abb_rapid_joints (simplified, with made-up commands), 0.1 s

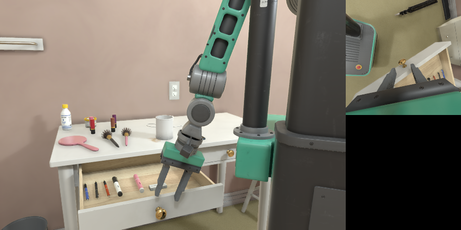R joints -103 18 32 119 0 -9 -103, -24 376 748, -7 33 -94, -42 85 33, 48. Torso joints 541. Camera -627 146 1120, 92 33 -21, 34 -94 1
MoveAbsJ [-102.8,17.9,32.3,119.0,0.2,-8.8,-102.9], v10, fine, tool0;
g_MoveTo 47.9;
Set_torso [541.4];

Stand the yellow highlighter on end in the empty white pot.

MoveAbsJ [-104.4,17.4,29.0,117.4,4.2,2.7,-92.9], v150, fine, tool0;
g_MoveTo 37.9;
